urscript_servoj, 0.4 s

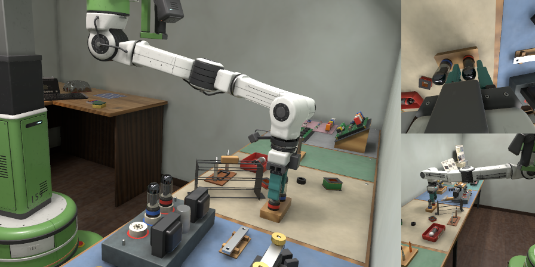R joints -1 79 87 32 -82 -83 -17, 957 -222 74, -1 0 -100, -25 -97 0, 41. Torso joints 421. Base. Camera 939 -1058 452, -23 93 -27, 96 25 7
servoj([-0.0205, 1.3727, 1.5184, 0.5608, -1.4227, -1.4400, -0.2975])
rq_move(145)
set_torso([0.421])
set_base([0.000, 0.000, 0.0000])

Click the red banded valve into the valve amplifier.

servoj([-0.0190, 1.3721, 1.5180, 0.5572, -1.4226, -1.4392, -0.2954])
rq_move(253)
set_base([0.000, 0.000, 0.0001])
